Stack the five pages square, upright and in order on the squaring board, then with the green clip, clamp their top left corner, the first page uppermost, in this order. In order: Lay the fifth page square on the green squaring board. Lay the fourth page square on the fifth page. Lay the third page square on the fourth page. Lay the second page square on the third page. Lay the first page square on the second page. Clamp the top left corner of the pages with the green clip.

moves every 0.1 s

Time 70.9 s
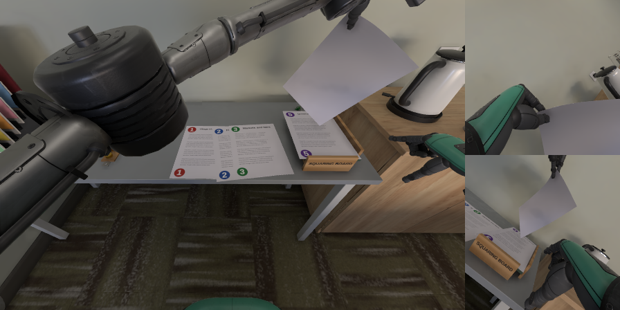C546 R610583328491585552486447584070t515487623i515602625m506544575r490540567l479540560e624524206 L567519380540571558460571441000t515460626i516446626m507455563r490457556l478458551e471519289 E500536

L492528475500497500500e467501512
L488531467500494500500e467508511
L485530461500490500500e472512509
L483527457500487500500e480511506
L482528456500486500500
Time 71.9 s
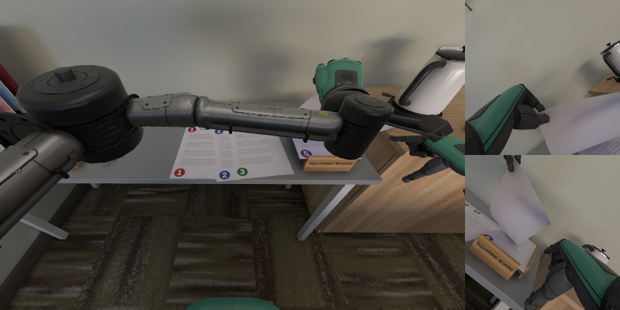C546 R610583328491585552486447584070t515487623i515602625m506544575r490540567l479540560e625524206 L552549344518568571484573434000t515460626i516446626m507455563r490457556l478458551e454531295 E500536

L497539505506497499500e503546497
L501542518507499498500e501551493
L502543523509501498500e501552489
R499500500 L502543524510502498500e501552485
R498500502 L502543522510503497500e502545484
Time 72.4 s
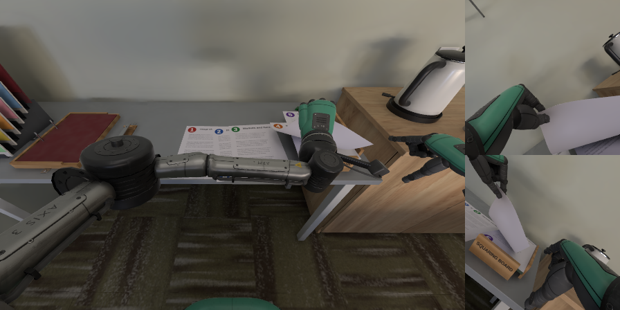C546 R610583328491585552486447584070t515487623i515602625m506544575r490540567l479540560e625525206 L552570351519557580487582444000t515460626i516446626m507455563r490457556l478458551e455556291 E500536

R491500512 L503543518511504496500e504538483
R484499524 L503542514513506496500e505534482
R475500536 L503541510513506496500e508532480
R471500542 L504538507512505496500e515527479
R472500539 L505534503510501497500e523518480
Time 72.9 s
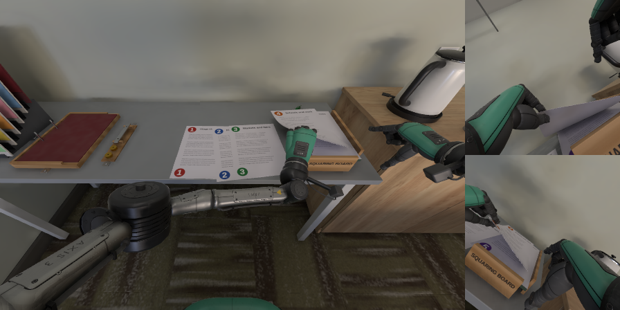C546 R600584341491585552486447584070t515487623i515602625m506544575r490540567l479540560e627532218 L554591358529539587488592463000t515460626i516446626m507455563r490457556l478458551e459573281 E500536

R479499530 L505528502507498498500e527512481
R488499517 L505520500505497498500e525508484
R495498507 L503513500503497499500e519506487
L501506499e510503493
L500501500
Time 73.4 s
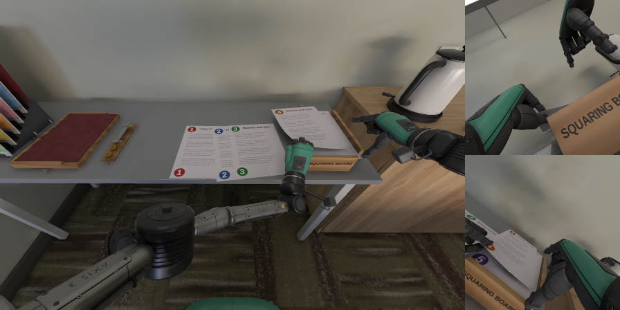C546 R594583350491585552486447584070t515487623i515602625m506544575r490540567l479540560e627534227 L556600359527531591491595470000t515460626i516446626m507455563r490457556l478458551e470577274 E500536

hold
hold
hold
hold
hold
L500499500
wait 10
R495501512 Lt501489496i502511496m500500501r500500501
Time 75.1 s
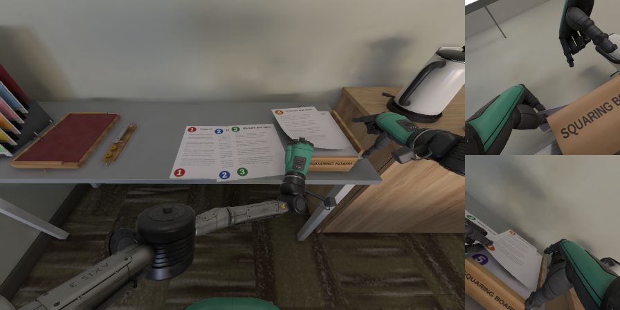C546 R594583350491585552486447584070t515487623i515602625m506544575r490540567l479540560e627534227 L556600359527531591491595470000t515460626i516446626m507455563r490457556l478458551e470577274 E500536

R491503526 L500499499t500498498i500503499m500501505r500502503l500501501
R486506540 L500499500t500507499i499492500m500501509r500501505l500501504
R484507547e490503550 L499499501t500509499i499488500m500499507r500501505l501502505
R482506551e486502552 Lt500509499i499487499m500500506r500501504l500501504
R483505550e482503551 L499498499i499493499m500500502r500500502
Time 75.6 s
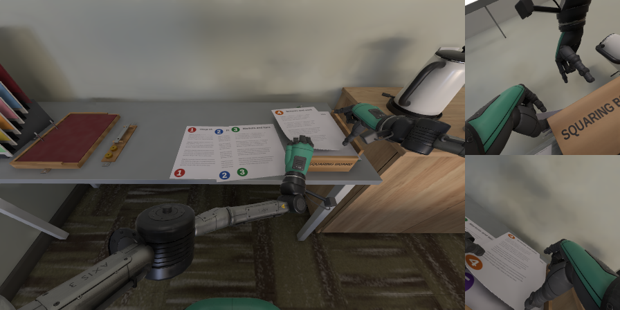C546 R587587370491585552486447584070t515487623i515602625m506544575r490540567l479540560e623536248 L556600359527531591491595470008t515469625i516437626m507456572r490459562l478460556e470577274 E500536

R486512540e483509539 L498498494m500500502r500500502l500500502
R490516528e486513526 L496497488m500500501r500500502
R496519513e491515514 L493499478r500500502l501500502
R499517504e495514506 L490497471r500500502
R501512500e498510500 L482497471
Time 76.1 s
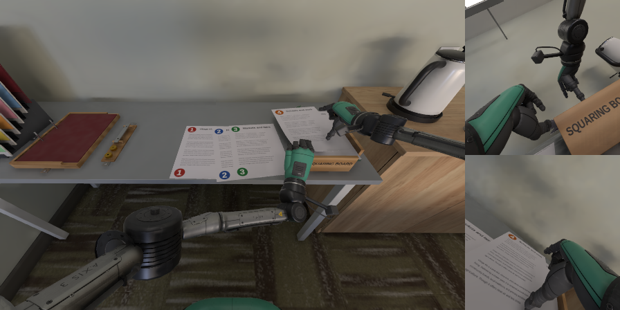C546 R583594382491585552486448584070t515487623i515602625m506544575r490540567l479540560e617541260 L554599352527531591491595470011t515471624i515435625m507456574r490459565l479460558e462581274 E500536

R500506499501500500500e499506501 L473498475r500501501l500501501
L461498483
L453498488
L455498493
L464498494
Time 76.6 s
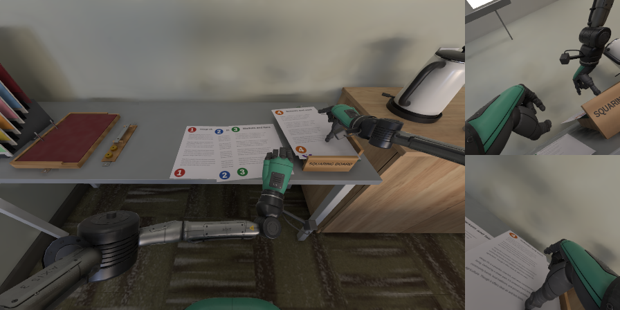C546 R583596382491585552486447584070t515487623i515602625m506544575r490540567l479540560e617542261 L537598342527532591491595470011t515471624i515435625m507456574r490460566l478461560e439585274 E500536

L480498497
Rt501500500
hold
L500500500
Rt501500500
hold
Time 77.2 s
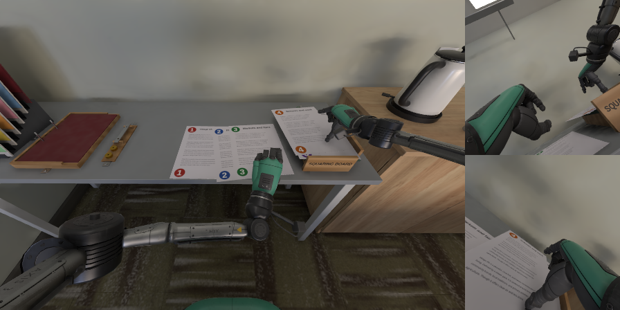C546 R583596382491585552486447584070t515488623i515602625m506544575r490540567l479540560e617542261 L530598341527531591491595470011t515471624i515435625m507456574r490460566l478461560e434585273 E500536

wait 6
Rt502500500
hold
R502500497
R504500493t501501500
R506500488t501500499i500503499
R508500485t500499499 L500500500
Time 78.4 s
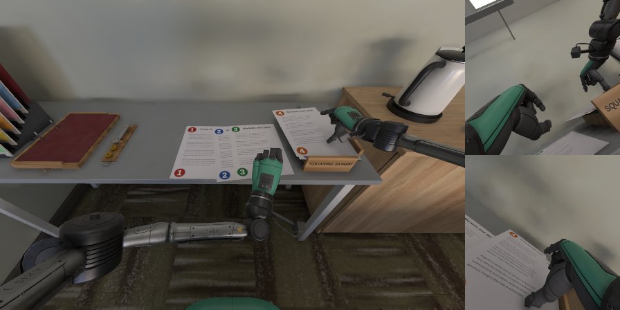C546 R585596378491585552486447584068t517490623i515603624m506544575r490540567l479540560e618542258 L530598341527531591491595470011t515471624i515435625m507456574r490460566l478461560e434585273 E500536

R509499486t500499499 Le501498503
R510499490t500502500
R511499495t499501500
R510500498t499498501
R507500497t499496500
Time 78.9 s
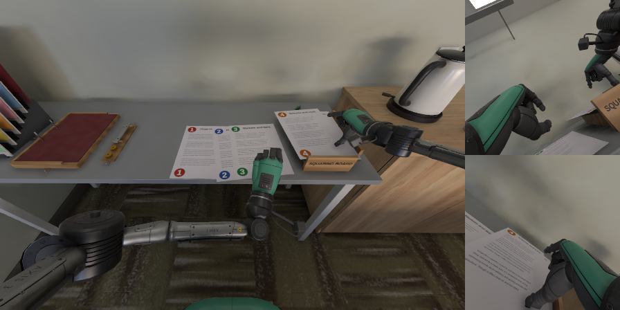C546 R590596375491585553486447583068t516491623i515605624m506544575r490540567l479540560e621542253 L530598341527531591491595470011t515471624i515435625m507456574r490460566l478461560e434584274 E500536

R503499494
R501500490t499497499
R500500489
R502500492
R504500497
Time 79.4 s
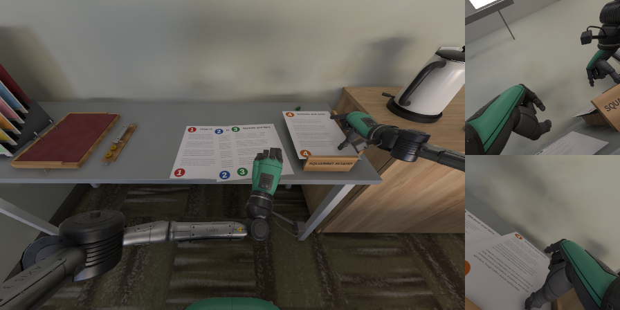C546 R591596371491585553486447583070t515488623i515605624m506544575r490540567l479540560e622541249 L530598341527531591491595470011t515471624i515435625m507456574r490460566l478461560e434584274 E500536

R506498501
R505496501t499498499
R503491501
R501488500t500500501
R500490500
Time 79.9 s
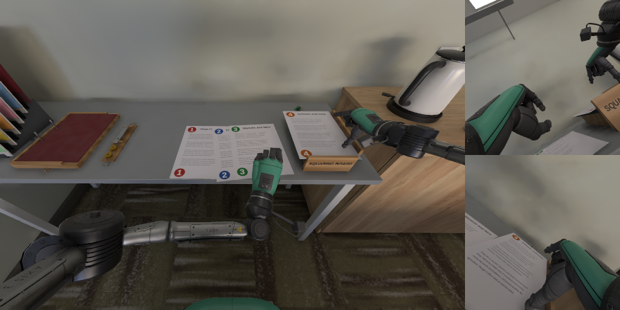C546 R593593371491585553486447583073t515486622i515605624m506544575r490540567l479540560e623539249 L530598341527531591491595470011t515471624i515435625m507456574r490460566l478461560e434584274 E500536

hold
hold
hold
R499490501 L488501502496500501500t500503500i500498500
R496481502499501501500 L475502504492500503500i500497500
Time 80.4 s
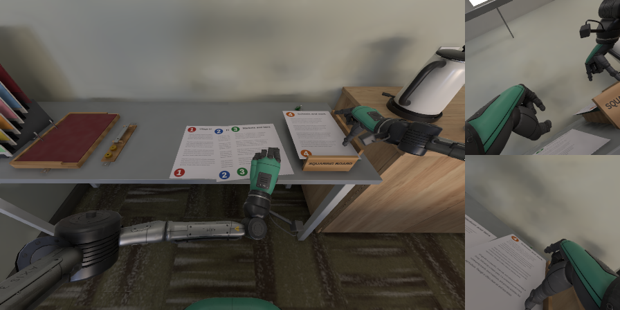C546 R592590371491585553486447583071t515488623i515605624m506544575r490540567l479540560e622538249 L527598341526535590490594467013t515473624i515434625m507456574r490460566l478461560e432584274 E500536

R484478508495503503500 L460504506489500505500
R471483514491506504500 L452506507486501506500e451484496
R460488520487507505500e484480535 L448507508485502506500e448478494
R456493522486508506500e478480541 L448507508485502505500e450476492
R455493523485509507500 L449508508486502504500e454476488
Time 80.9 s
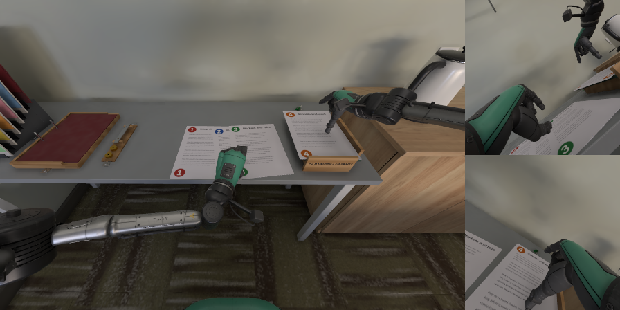C546 R578584378488591539498460592071t515488623i515605624m506544575r490540567l479540560e617529262 L505602344524556579482583447015t515474624i515432625m507456574r490460566l478461560e409576270 E500536

R456496521485509507500 L452509508488502502500e460477487
R458501516486505508500 L466514506491502501500
R462511508488500509500 L481521503495501501500
R469521498490496511500 L493522501
R473528491491492513500 L498519500
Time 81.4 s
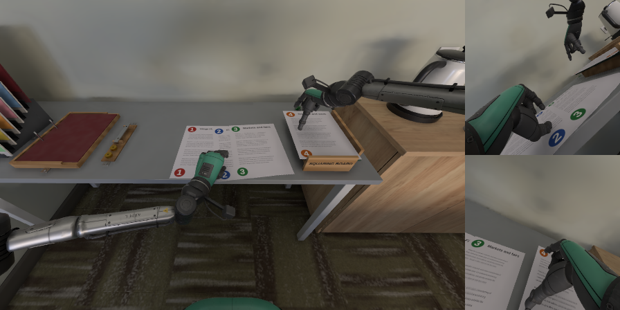C546 R557587383476596517507484598071t515488623i515605624m506544575r490540567l479540560e604526277 L489611345524567570479575437015t515474624i515432625m507456574r490460566l478461560e398570265 E500536

R475531487491491514500 L501513499500500500500
R474531487492490513500 L501507500
R473531488492490513500 L500502500
R476533489493491512500
R484533492495494509500 Lt500502501
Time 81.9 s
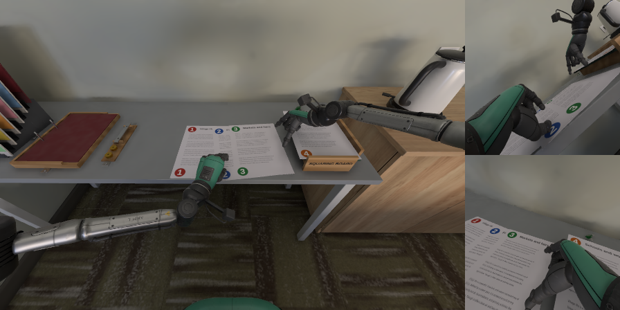C546 R543603376454589497492499600071t515488623i515605624m506544575r490540567l479540560e601538280 L489614345525567570478575437013t516472624i515432625m507456574r490460566l478461560e399572265 E500536

R491533495497497505500 Lt499503501
R497529498e492515503 Lt499504501
R499524499e493511503
R501516500l500499500e496507502 Lt499505500
R502512499
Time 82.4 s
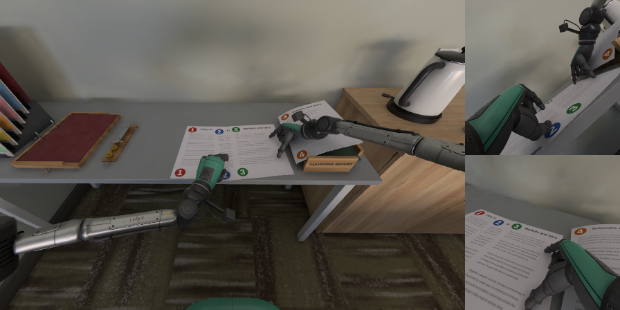C546 R540616376451587494489500599071t515488623i515605624m506544575r490540567l479539560e598546282 L490614346525566571479575437014t515473624i515432625m507456574r490460566l478461560e399572265 E500536

R504508499l500499499 Lt499505501
R504507499
Lt499505501
Lt499506501
Rl500501500
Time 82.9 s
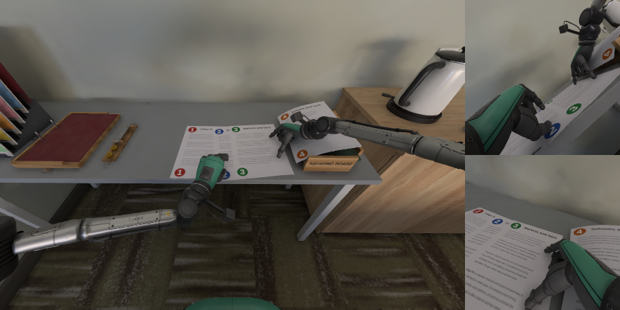C546 R540616376453588495489500599071t515488623i515605624m506544575r490540567l479538559e598545282 L489614346525566571479575437014t515473624i515432625m507456574r490460566l478461560e399572266 E500536

hold
Rl500501501 Lt499506501
Rl500500501
Lt499507501
hold
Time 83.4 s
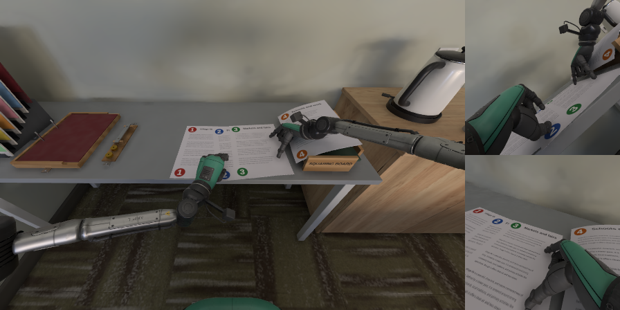C546 R540616376453588495489500599071t515488623i515605624m506544575r490540567l479539560e598545282 L489614346525566571479575437015t515474624i515432625m507456574r490460566l478461560e399572265 E500536

hold
R504505497
R505504495
R506504487
R506504478 Lt500507500
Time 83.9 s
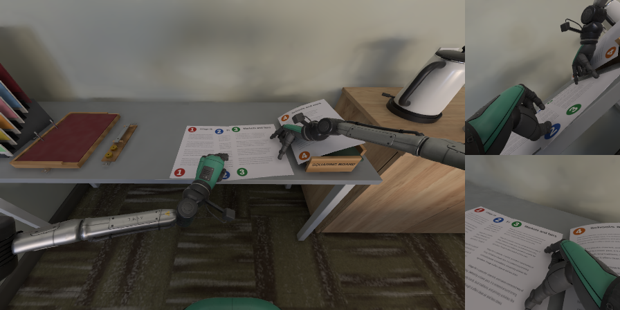C546 R541617372452588494489500599072t515488623i515605624m506544575r490540567l479539560e599545281 L489614345525567570479575437015t515474624i515432625m507456574r490460566l478461560e399572265 E500536

R505503473 L501502501
R503502472 Lt500508501
R503502476
R503502481 L501499500
R503502489 L501492499
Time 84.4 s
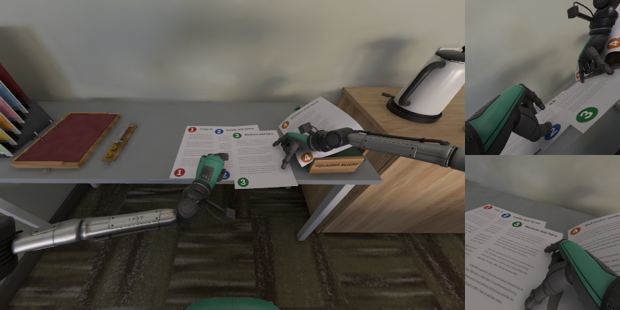C546 R542617362451587494489500599072t515488623i515606624m506544575r490540567l479539560e607541274 L489614345524567570479575437016t515475624i515432625m507456574r490460566l478461560e399572265 E500536

L502486496501500500500
L508487483505501498500t500502500e498500497
L515493467510502496500t500495499e501509493
L520499454514503494500e506518489
L521504450515503493500t500495499e510523487
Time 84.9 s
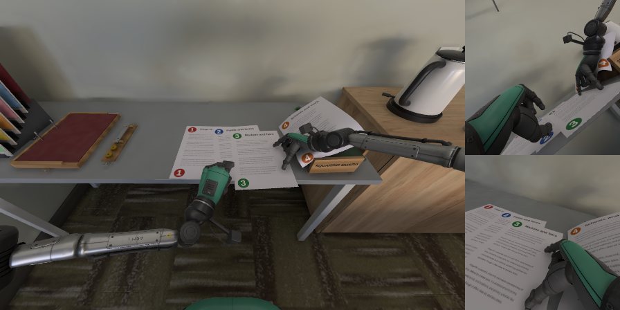C546 R542617361451587494489501599072t515488623i515606624m506544575r490540567l479539560e607541273 L496609331530554578481584449018t515477624i515432625m507456574r490460566l478461560e399574262 E500536

L519511454516503493500e514524488
L515519461516503493500t500499500e518523490
L510526473514503494500
L505527485511503495500
Rl499500500 L501518494
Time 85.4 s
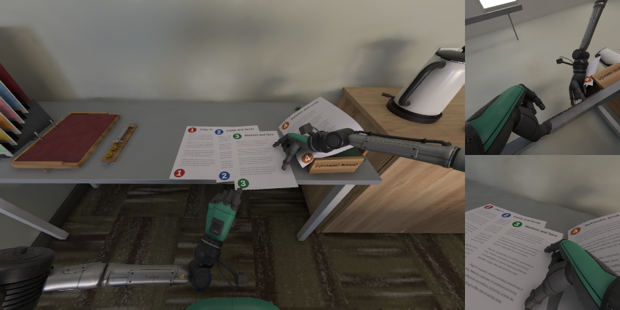C546 R542617361451587494488501599072t515488623i515605624m506544575r490540567l479539560e607541274 L502619317539531587488595471016t515475624i515432625m507456574r490460566l478461560e407585258 E500536

L500507498
Ri499501499 L500501500500500500500
hold
Rl501500500
hold
R502503498
Ri499503499
hold
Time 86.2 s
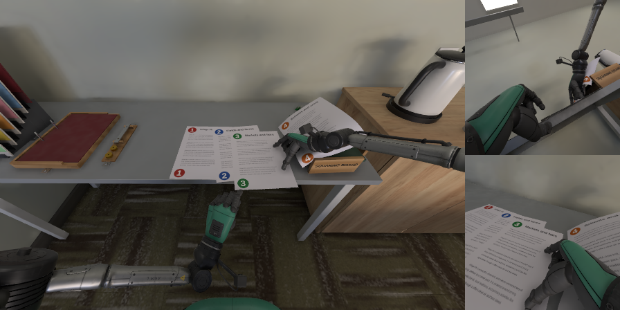C546 R542617361451587494489500599071t515488623i515604624m506544575r490540567l479539560e607541273 L502620317539531587488595472016t515475624i515432625m507456574r490460566l478461560e408586258 E500536

hold
L502500510500501501500t500496500i500503500
Ri500501499 L505500520500502501500i500504500
L507500526t500496500
L508501526500501500500t500496500i500504500
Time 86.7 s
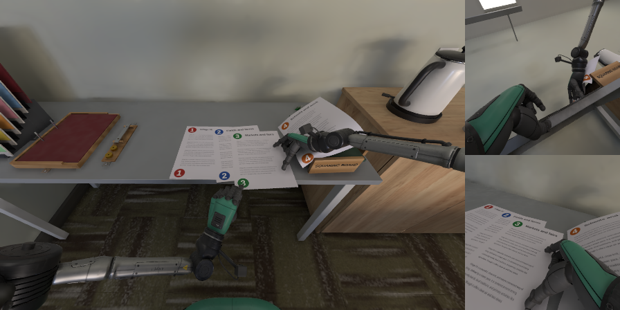C546 R542617361451587494489501599072t515488623i515605624m506544575r490540567l479539560e608541274 L503620323540531586487595472011t515471624i515435625m507456574r490460566l478461560e410586260 E500536

Rl500499500 L508501521t500496500i500504500
L507500515i500504500
L504499507t500496500i500504500
L501499503t500496500i500504500
Lt500496500i501504500
